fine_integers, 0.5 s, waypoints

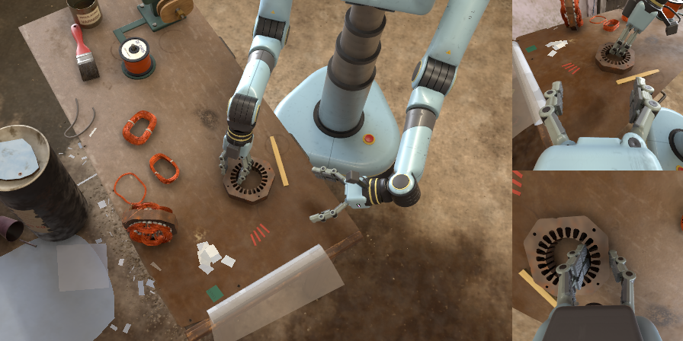R 550 -265 14, 33 -5 -94, -13 -99 1, 36. L 597 -43 92, 10 -89 -43, -99 -11 0, 104. Camera 1181 -66 1377, -43 -9 -90, -24 97 1
54999,-26505,1390,30646,-1969,5190,3637,59653,-4315,9176,16334,-14581,10266,10399

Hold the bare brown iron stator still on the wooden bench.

59581,-22645,1557,31100,1006,5719,2526,59685,-4411,9165,16304,-14623,10277,10400
